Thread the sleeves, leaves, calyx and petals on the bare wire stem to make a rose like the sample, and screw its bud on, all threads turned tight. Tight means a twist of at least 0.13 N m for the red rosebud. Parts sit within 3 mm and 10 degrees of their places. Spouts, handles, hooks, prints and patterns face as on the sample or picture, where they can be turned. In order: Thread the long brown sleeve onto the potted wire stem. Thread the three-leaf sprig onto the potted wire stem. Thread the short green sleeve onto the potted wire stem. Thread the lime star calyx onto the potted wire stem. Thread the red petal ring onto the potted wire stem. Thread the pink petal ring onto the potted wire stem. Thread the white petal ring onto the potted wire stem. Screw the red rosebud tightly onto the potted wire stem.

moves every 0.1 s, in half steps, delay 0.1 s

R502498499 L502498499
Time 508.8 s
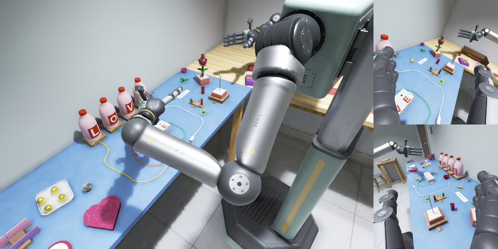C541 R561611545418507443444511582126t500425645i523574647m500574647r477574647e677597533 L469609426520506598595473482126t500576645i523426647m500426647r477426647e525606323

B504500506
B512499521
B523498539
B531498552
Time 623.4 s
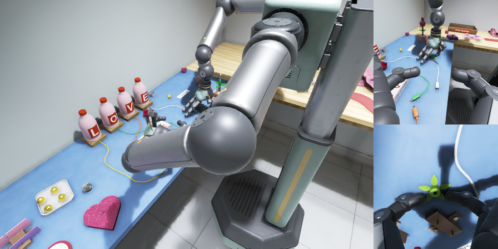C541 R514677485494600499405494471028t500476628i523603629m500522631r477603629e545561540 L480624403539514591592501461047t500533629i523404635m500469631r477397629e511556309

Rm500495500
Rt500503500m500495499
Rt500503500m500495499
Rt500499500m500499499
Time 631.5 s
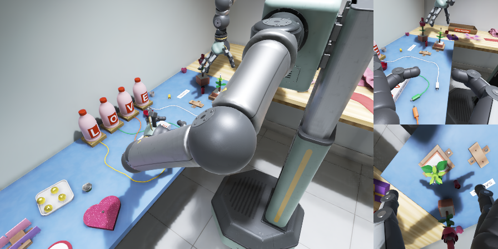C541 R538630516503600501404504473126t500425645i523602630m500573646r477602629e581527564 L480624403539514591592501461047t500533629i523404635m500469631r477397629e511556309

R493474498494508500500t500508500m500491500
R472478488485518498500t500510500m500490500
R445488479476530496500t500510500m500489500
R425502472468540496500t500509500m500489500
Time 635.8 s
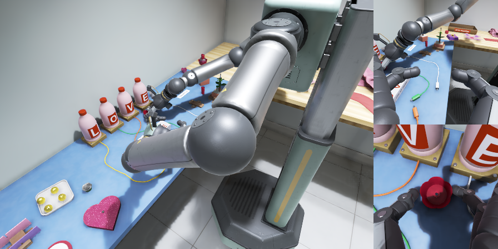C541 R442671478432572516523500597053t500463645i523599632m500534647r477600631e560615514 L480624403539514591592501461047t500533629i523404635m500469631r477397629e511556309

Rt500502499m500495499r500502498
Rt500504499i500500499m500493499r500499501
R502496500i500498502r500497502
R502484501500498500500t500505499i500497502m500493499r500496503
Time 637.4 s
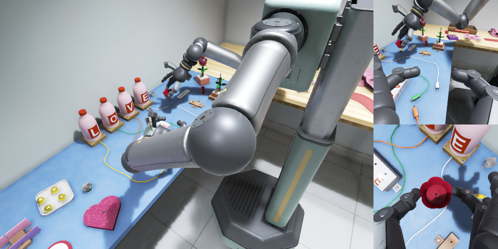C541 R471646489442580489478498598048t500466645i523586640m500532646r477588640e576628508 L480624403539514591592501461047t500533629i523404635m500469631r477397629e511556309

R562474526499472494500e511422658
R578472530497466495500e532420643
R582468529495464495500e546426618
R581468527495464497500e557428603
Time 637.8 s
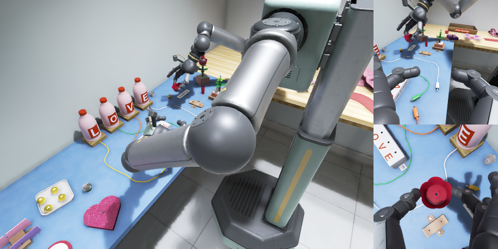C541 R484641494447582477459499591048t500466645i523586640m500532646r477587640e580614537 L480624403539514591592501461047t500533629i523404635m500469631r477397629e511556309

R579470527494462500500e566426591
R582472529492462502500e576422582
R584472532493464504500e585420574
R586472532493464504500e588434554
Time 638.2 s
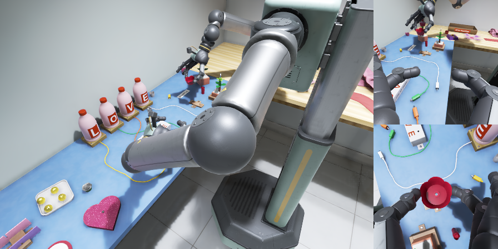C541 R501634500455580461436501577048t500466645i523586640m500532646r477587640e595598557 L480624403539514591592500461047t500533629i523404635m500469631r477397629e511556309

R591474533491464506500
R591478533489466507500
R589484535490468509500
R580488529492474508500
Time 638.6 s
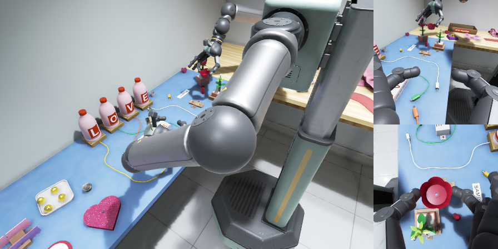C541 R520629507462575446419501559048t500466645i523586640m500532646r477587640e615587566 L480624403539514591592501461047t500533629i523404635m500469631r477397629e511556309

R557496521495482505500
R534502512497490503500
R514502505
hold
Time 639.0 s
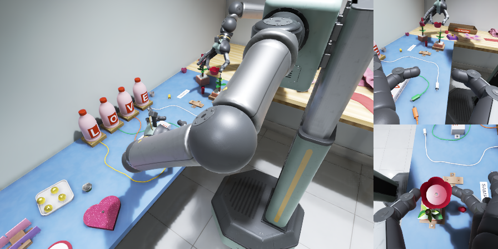C541 R531629511466572440413500549048t500466645i523586640m500532646r477587640e628580567 L480624403539514591592501461047t500533629i523404635m500469631r477397629e511556309

R502498500
hold
R507500502
R516502506
R526502512
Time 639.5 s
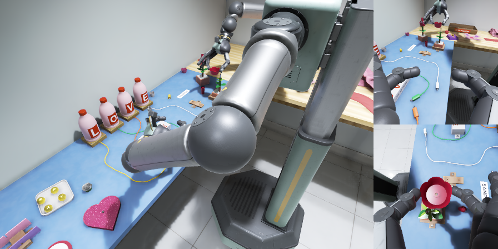C541 R531629511466572439413500549048t500466645i523586640m500532646r477587640e629579567 L480624403539514591592501461047t500533629i523404635m500469631r477397629e511556309

R535504516
R535504516
R530504513
R521504509500498500500
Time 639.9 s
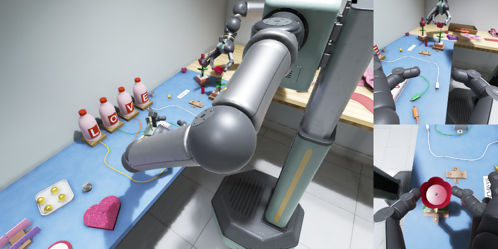C541 R537630514466572440413500549048t500466645i523586640m500532646r477587640e636575567 L480624403539514591592501461047t500533629i523404635m500469631r477397629e511556309

hold
R502502501
R502504500
R502504500
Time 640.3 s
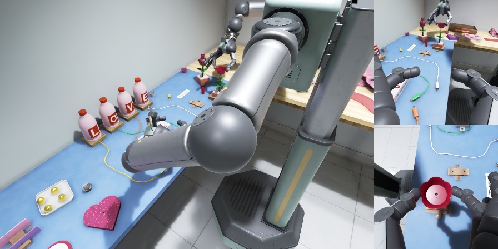C541 R540631516467572439413500548048t500466645i523586640m500532646r477587640e638573567 L480624403539514591592501461047t500533629i523404635m500469631r477397629e511556309

R502504500
R502506500
R502510500
R502516500
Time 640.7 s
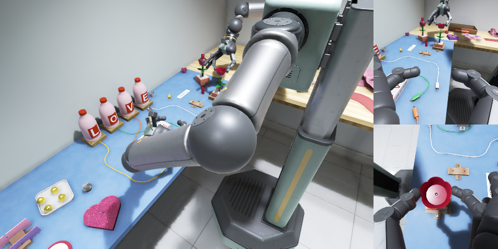C541 R540632516467572439412500548048t500466645i523586640m500532646r477587640e638573567 L480624403539514591592501461047t500533629i523404635m500469631r477397629e511556309

R502524500
R504526499
R504520499
R502512500
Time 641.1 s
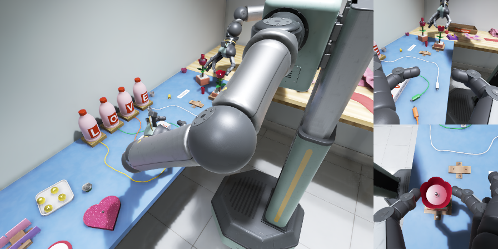C541 R540637516467572439412500548048t500466645i523586640m500532646r477587640e638575566 L480624403539514591592501461047t500533629i523404635m500469631r477397629e511556309

hold
hold
hold
Rt500502500m500496499
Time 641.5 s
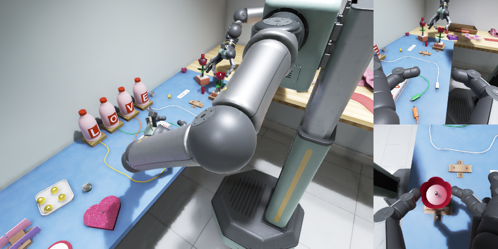C541 R540638516467572439412500548048t500466645i523586640m500532646r477587640e638576566 L480624403539514591592501461047t500533629i523404635m500469631r477397629e511556309

Rt500501500m500499500
R502500501500500502500t500499500m500501500
R502496501
R502480500500500500500t500499500m500501500
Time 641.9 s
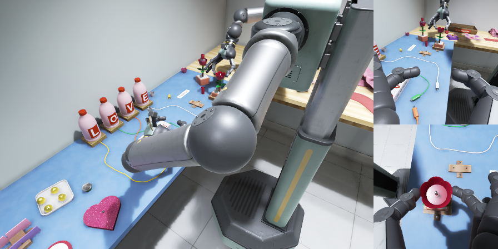C541 R540638516466572439412500548050t500466645i523586640m500533647r477587640e638576566 L480624403539514591592501461047t500533629i523404635m500469631r477397629e511556309

R502460500500502498500t500498500m500501500
R500436502502510493500t500495500m500504500
R501414506506518490500
R498402515507524488500i500506497r500506496
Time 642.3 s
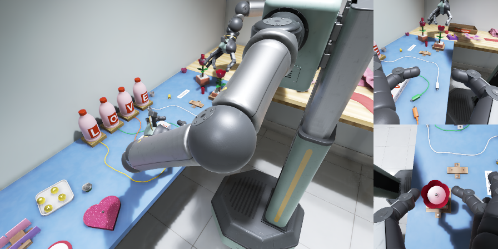C541 R539628516465574442415502553055t500463645i523586640m500535647r477587640e638573567 L480624403539514591592501461047t500533629i523404635m500469631r477397629e511556309

R492402527507526488500i500510494m500502500r500510493
R483410546507528488500i500511493r500511492
R476426560505530488500i500510493r500509493e467472515
R467450574505530488500i500507494r500506495e467464515
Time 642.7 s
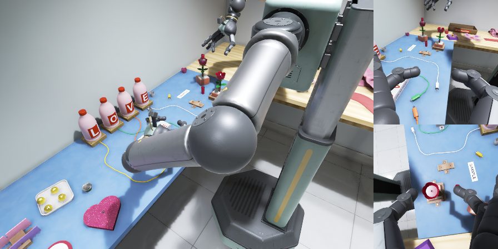C541 R537610522462579452426505567059t500461645i523595635m500537647r477595635e636567569 L480624403539514591592501461047t500533629i523404635m500469631r477397629e511556309

R464472585508532490500r500504497e468472510
R460494588508534492500i500503497r500503498e469474510
R459516584507534494500i500504496e477476508
R458528581507536496500i500503497
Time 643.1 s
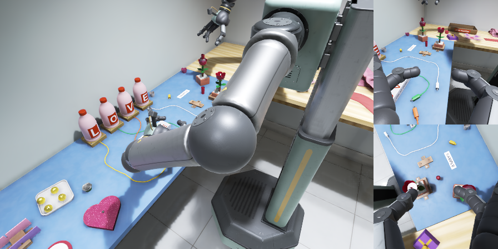C541 R527604543459585468448507585059t500461645i523599632m500538647r477603629e629560571 L480624403539514591592500461047t500533629i523404635m500469631r477397629e511556309

R459534576507536496500
R462542571507534496500
R463546567506534499500i500503498e462552497
R462548563506534500500e456590488
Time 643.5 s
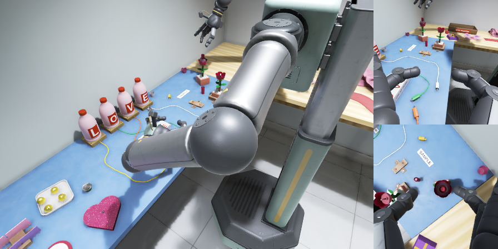C541 R518612560455588483471504596059t500461645i523599633m500538647r477603629e624560572 L480624403539514591592501461047t500533629i523404635m500469631r477397629e511557308

R464556563507534502500i500504496e454602481
R464562563507536504500e461594475
R464566563505538505500e467576475
R464568561503538505500i500501499e476554479
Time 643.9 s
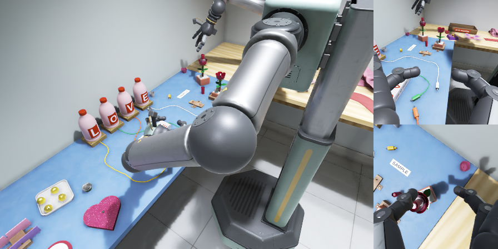C541 R510625573452587498497500600060t500460645i523602629m500538647r477603629e615579569 L480624403539514591592501461047t500533629i523404635m500469631r477397629e511556309

R461570559504536507500
R461574557506536509500
R460578553507534511500
R461580549505532511500e480558468
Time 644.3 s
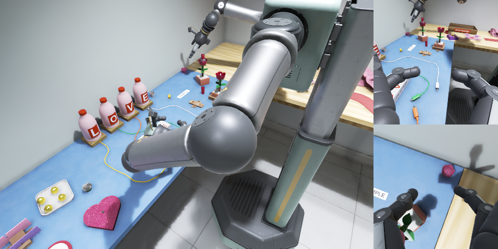C541 R501640586449585514523498597060t500460645i523603629m500538647r477602629e610589565 L480624403539514591592501461047t500533629i523404635m500469631r477397629e511556309

R462582547503532514500e474574455
R463582540503530514500e474580445
R468582535503526512500e475564451
R477568524502520510500
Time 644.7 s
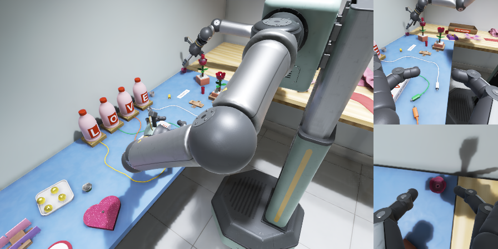C541 R492658596447581526544500590060t500460645i523603629m500538647r477602629e604603556 L480624403539514591592501461047t500533629i523404635m500469631r477397629e511556309

R485546516504514507500
R494524508503508505500
hold
hold
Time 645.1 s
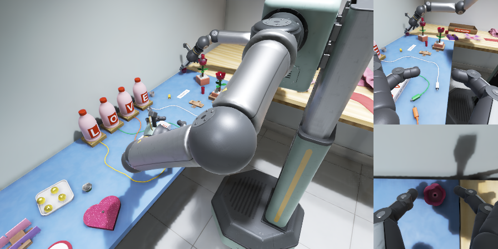C541 R488667599446578532551500586060t500460645i523603629m500538647r477602629e601608551 L480624403539514591592501461047t500533629i523404635m500469631r477397629e511556309

hold
R503506495t500501500m500499500
R504514491t500504500m500496500
R502518493t500503500i500499501m500495500
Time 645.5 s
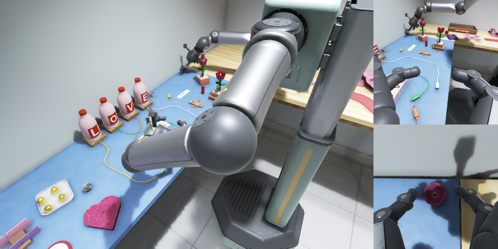C541 R489668598446578532551500586059t500461645i523603629m500538647r477602629e602609551 L480624403539514591592501461047t500533629i523404635m500469631r477397629e511556309

R502516500t500501500i500500501m500499500
Rm500499500
R504502499t500504500i500498502m500495499r500499501
Rt500501500i500499500m500499500r500500499
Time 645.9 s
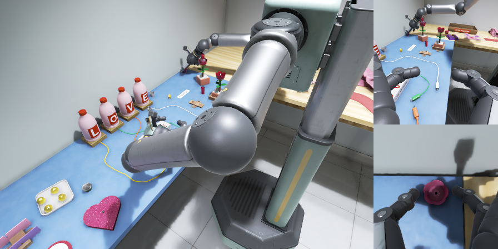C541 R489670598446578532551500586054t500463645i523602630m500535647r477602629e602610550 L480624403539514591592501461047t500533629i523404635m500469631r477397629e511556309

R502500500t500502500m500497500
Rt500501500r500501499
Rt500505500m500495500
Rt500508500m500493500
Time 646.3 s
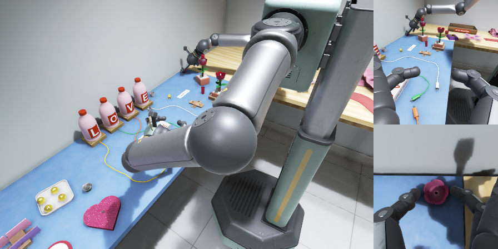C541 R489671598446578532551500586049t500464645i523598633m500531646r477600632e602610550 L480624403539514591592501461047t500533629i523404635m500469631r477397629e511556309

Rt500511500m500495500
Rt500505500m500495500
Rt500501500m500498500
Rt500502499i500503497m500491498r500499500
Rt500503499i500499501m500490498r500496503
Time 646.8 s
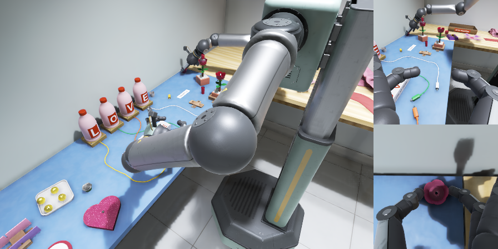C541 R489671598446578532551500586039t500471645i523598633m500528647r477601631e602610550 L480624403539514591592501461047t500533629i523404635m500469631r477397629e511556309

R502496500t500506499i500497502m500490498r500494505
R502482500500500498500i500496503r500496503
R504462499500496498500i500496503r500498502
R507436494500486494500i500494504
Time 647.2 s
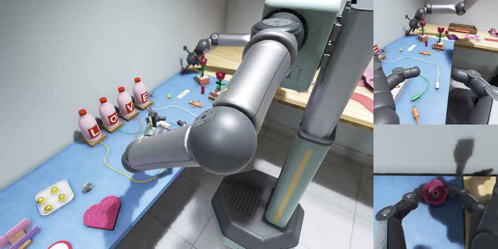C541 R489669598447578532551500586038t500470645i523595636m500525647r477593637e602610550 L480624403539514591592501461047t500533629i523404635m500469631r477397629e511556309

R512416489499478488500r500499500e488464528
R515402480499470486500e484454533
R522402472499466486500i500497502r500498501e481454530
R525408467497466486500i500497502r500495503e478454526
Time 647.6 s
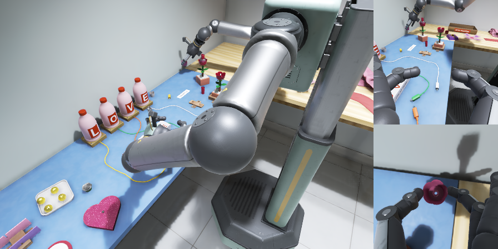C541 R490653595448582524538497593038t500470645i523589640m500526647r477591638e601603555 L480624403539514591592501461047t500533629i523404635m500469631r477397629e511556309

R526408465497464486500r500494504e476448529
R526414463497464488500e486436534
R527418460496462491500e503414545
R530424457496462491500e518400547
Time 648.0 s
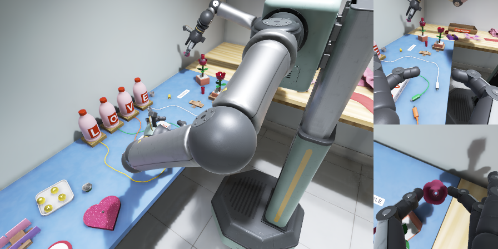C541 R495634587451586510513496599038t500470645i523586641m500526647r477586642e598592562 L480624403539514591592501461047t500533629i523404635m500469631r477397629e511556309

R534430454494462493500e522402540
R537434449494462493500e524406531
R538440447495462495500e526418522
R541448442493462498500e526440514
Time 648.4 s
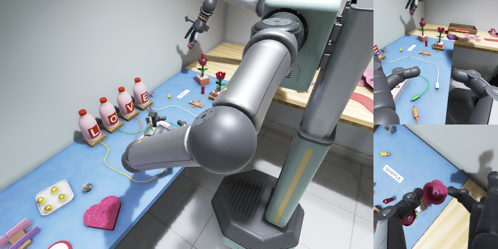C541 R502619578454589495485498599038t500470645i523586641m500526647r477585642e604572570 L480624403539514591592501461047t500533629i523404635m500469631r477397629e511556309

R544458437494462500500e531456509
R547472434494462500500e533462506
R548484430492462502500e536466505
R548498428491462504500e544472501
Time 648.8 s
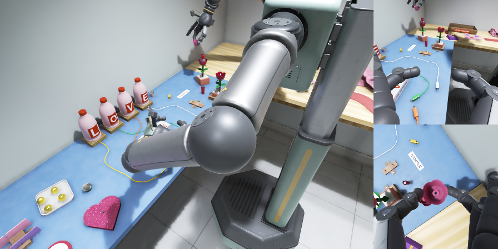C541 R509611566458589482462501593038t500470645i523586642m500526647r477585642e611561573 L480624403539514591592501461047t500533629i523404635m500469631r477397629e511556309

R548512428493464504500e543472499
R548526430491464506500e543484497
R548536430492464508500
R548544430492464508500
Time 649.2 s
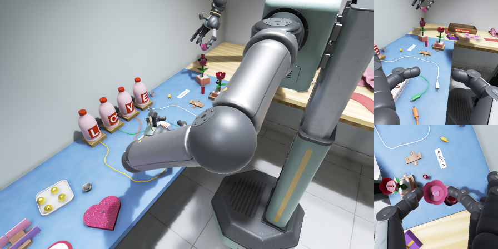C541 R521612549463586465436504577038t500470645i523586642m500526647r477585642e621556573 L480624403539514591592501461047t500533629i523404635m500469631r477397629e511556309

R548550430490466511500
R547552432490468511500
R545548435490472511500
R536536448494478510500
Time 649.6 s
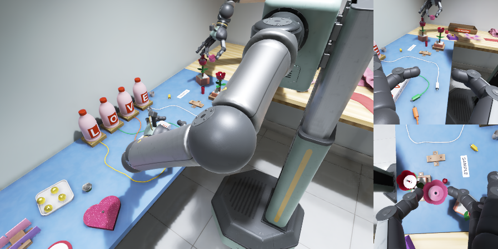C541 R531623533468581451418503558038t500470645i523586642m500526647r477585642e628559572 L480624403539514591592501461047t500533629i523404635m500469631r477397629e511556309

R524520465496486507500
R514510482
hold
hold
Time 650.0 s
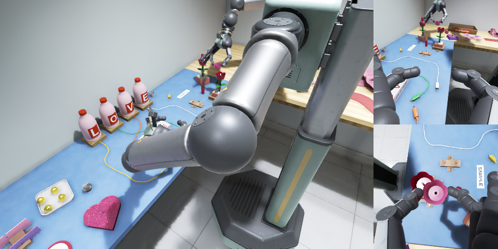C541 R536628525470577444412500548038t500470645i523586642m500526647r477585642e632561571 L480624403539514591592501461047t500533629i523404635m500469631r477397629e511556309

hold
R506500490
R509502479
R513504470
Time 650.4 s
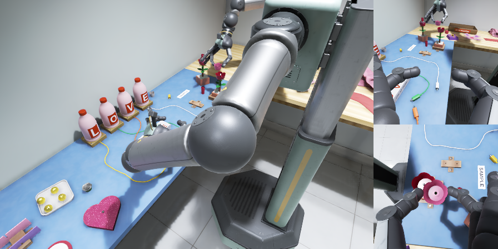C541 R537629523470577444412501548038t500470645i523586642m500526647r477585642e632561571 L480624403539514591592501461047t500533629i523404635m500469631r477397629e511556309

R516504465
R513502470
R509502479
R507504488
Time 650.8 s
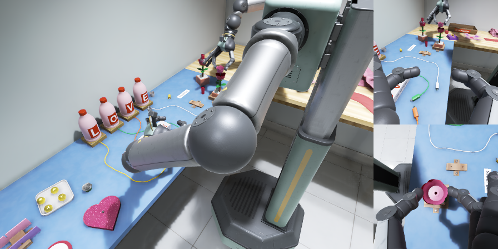C541 R539629517470578444412501548038t500470645i523586642m500526647r477585642e634561570 L480624403539514591592501461047t500533629i523404635m500469631r477397629e511556309

R503504497
R502504501
hold
R502504500
